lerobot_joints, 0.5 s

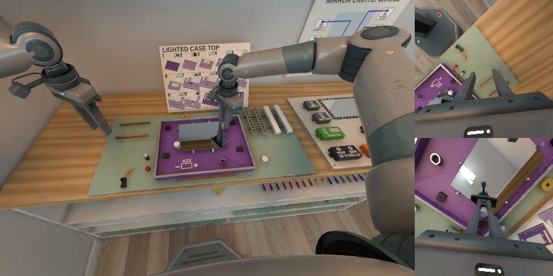R joints 97 32 -110 97 -86 73 -53, 627 -164 47, 0 0 -100, 89 46 0, 23. L joints 99 53 -92 113 97 -93 27, 553 284 172, 0 0 -100, 56 83 0, 50. Torso joints 654. Base. Camera 132 -11 574, 62 -10 -77, -15 -99 0
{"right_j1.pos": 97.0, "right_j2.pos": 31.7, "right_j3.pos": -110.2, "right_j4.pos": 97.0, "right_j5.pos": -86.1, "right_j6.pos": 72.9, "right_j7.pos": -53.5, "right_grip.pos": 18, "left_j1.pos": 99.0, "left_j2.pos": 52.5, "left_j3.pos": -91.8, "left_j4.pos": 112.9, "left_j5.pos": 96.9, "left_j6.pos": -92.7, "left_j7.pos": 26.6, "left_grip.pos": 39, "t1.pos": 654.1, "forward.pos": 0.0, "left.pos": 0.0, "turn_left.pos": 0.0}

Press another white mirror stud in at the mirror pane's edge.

{"right_j1.pos": 97.2, "right_j2.pos": 31.6, "right_j3.pos": -110.1, "right_j4.pos": 96.8, "right_j5.pos": -85.8, "right_j6.pos": 73.2, "right_j7.pos": -53.7, "right_grip.pos": 27, "left_j1.pos": 98.9, "left_j2.pos": 52.5, "left_j3.pos": -91.8, "left_j4.pos": 112.9, "left_j5.pos": 96.9, "left_j6.pos": -92.7, "left_j7.pos": 26.5, "left_grip.pos": 39, "t1.pos": 654.3, "forward.pos": -0.1, "left.pos": -0.2, "turn_left.pos": 0.0}
